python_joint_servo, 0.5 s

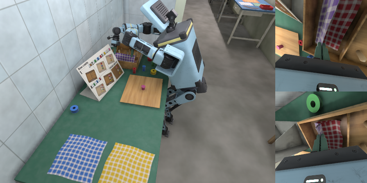R joints 119 6 -90 48 109 -77 33, 639 13 104, -5 38 -92, 12 -91 -39, 2. L joints 134 -4 -109 81 107 -96 89, 461 -11 103, -5 38 -92, 14 -91 -38, 2. Torso joints 372. Base. Camera -94 1251 912, 26 -68 -68, -92 -38 3
right.servo_j([2.074, 0.097, -1.573, 0.845, 1.898, -1.338, 0.575])
right.gripper.move(0.002)
left.servo_j([2.334, -0.077, -1.898, 1.407, 1.870, -1.671, 1.552])
left.gripper.move(0.002)
torso.move(0.372)
base.move(0.000, 0.000, 0.000)

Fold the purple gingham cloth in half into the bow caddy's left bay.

right.servo_j([2.048, 0.147, -1.574, 0.877, 1.886, -1.324, 0.550])
right.gripper.move(0.000)
left.servo_j([2.298, -0.149, -1.915, 1.315, 1.859, -1.659, 1.534])
left.gripper.move(0.000)
torso.move(0.371)
